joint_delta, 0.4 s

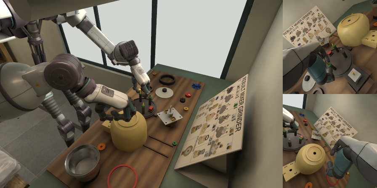R joints 75 51 -53 104 64 -68 14, 749 -215 197, -1 1 -100, 87 50 0, 14, tips 24 34 134, 26 83 135, 9 54 93. L joints 44 25 -31 115 25 -87 22, 670 87 78, 0 0 -100, -95 31 0, 14, tips 24 -34 133, 26 -82 136, 9 -54 90. Torso joints 517. Base. Camera 1026 -507 629, -40 67 -62, 87 50 -2

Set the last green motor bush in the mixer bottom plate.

R537399466425360450672501t500500500i500500500m500500500 L550524540510577450466500t500500500i500499500m500499503
